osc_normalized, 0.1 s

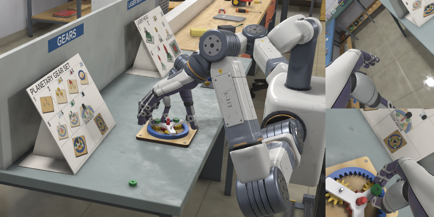R 533 -202 53, 1 0 -100, 84 54 1, 25, tips 15 26 124, 24 67 125, 6 67 125, -10 40 66, -21 39 60. L 322 458 339, 0 0 -100, -100 0 0, 96, tips 15 12 123, 21 -106 124, 4 -106 125, -13 -107 122, -28 -104 102. Camera 42 1581 828, 24 -90 -37, -96 -27 5

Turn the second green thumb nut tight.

[-0.001, 0.002, 0.001, 0.001, 0.001, -0.123, 0.67, 0.000, 0.000, 0.000, 0.000, 0.000, 0.000, 0.000, 0.000, 0.000, 0.000, 0.000, 0.000, 0.000, 0.000, 0.000, 0.000, 0.000, 0.000, 0.000, 0.000, 0.000, -1.00, 0.000, 0.000, 0.000, 0.000, 0.000, 0.000, 0.000, 0.000, 0.000, 0.000, 0.000, 0.000, 0.000, 0.000, 0.000]
